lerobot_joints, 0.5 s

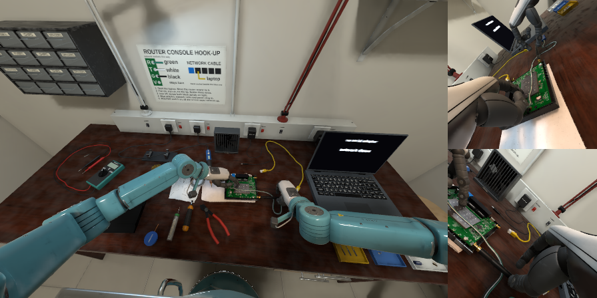R joints 56 53 -97 124 -9 -71 96, 438 -194 786, 25 0 -97, 97 1 25, 6, tips 15 32 124, 15 62 125, 6 44 74. L joints 44 26 -58 88 63 -47 -28, 481 28 765, 5 -14 -99, -36 92 -15, 0, tips 33 -78 95, 29 -110 122, 5 -40 64. Torso joints 288. Base. Head 3 47. Camera 155 5 1343, 68 4 -73, 6 -100 0
{"right_j1.pos": 56.3, "right_j2.pos": 52.9, "right_j3.pos": -96.8, "right_j4.pos": 124.0, "right_j5.pos": -9.3, "right_j6.pos": -71.5, "right_j7.pos": 96.5, "right_grip.pos": 6, "right_thumb_x.pos": 15.0, "right_thumb_y.pos": 31.8, "right_thumb_z.pos": 124.5, "right_index_x.pos": 15.4, "right_index_y.pos": 61.6, "right_index_z.pos": 125.3, "right_middle_x.pos": 6.3, "right_middle_y.pos": 43.8, "right_middle_z.pos": 74.3, "left_j1.pos": 44.0, "left_j2.pos": 26.0, "left_j3.pos": -57.9, "left_j4.pos": 88.0, "left_j5.pos": 63.2, "left_j6.pos": -47.3, "left_j7.pos": -28.4, "left_grip.pos": 0, "left_thumb_x.pos": 32.5, "left_thumb_y.pos": -77.9, "left_thumb_z.pos": 94.6, "left_index_x.pos": 28.8, "left_index_y.pos": -110.0, "left_index_z.pos": 121.6, "left_middle_x.pos": 5.4, "left_middle_y.pos": -40.3, "left_middle_z.pos": 63.8, "t1.pos": 287.9, "forward.pos": 0.0, "left.pos": 0.0, "turn_left.pos": 0.0, "pan.pos": 3.4, "tilt.pos": 46.7}

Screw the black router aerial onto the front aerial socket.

{"right_j1.pos": 49.0, "right_j2.pos": 51.4, "right_j3.pos": -98.3, "right_j4.pos": 119.9, "right_j5.pos": -29.6, "right_j6.pos": -73.0, "right_j7.pos": 104.7, "right_grip.pos": 7, "right_thumb_x.pos": 15.0, "right_thumb_y.pos": 31.5, "right_thumb_z.pos": 124.8, "right_index_x.pos": 15.0, "right_index_y.pos": 62.2, "right_index_z.pos": 125.4, "right_middle_x.pos": 5.8, "right_middle_y.pos": 43.6, "right_middle_z.pos": 73.6, "left_j1.pos": 44.1, "left_j2.pos": 25.8, "left_j3.pos": -58.2, "left_j4.pos": 87.7, "left_j5.pos": 62.8, "left_j6.pos": -47.7, "left_j7.pos": -28.2, "left_grip.pos": 0, "left_thumb_x.pos": 33.3, "left_thumb_y.pos": -78.1, "left_thumb_z.pos": 94.3, "left_index_x.pos": 28.5, "left_index_y.pos": -107.8, "left_index_z.pos": 122.4, "left_middle_x.pos": 5.4, "left_middle_y.pos": -40.3, "left_middle_z.pos": 63.7, "t1.pos": 287.9, "forward.pos": 0.0, "left.pos": 0.1, "turn_left.pos": 0.0, "pan.pos": 3.3, "tilt.pos": 46.7}
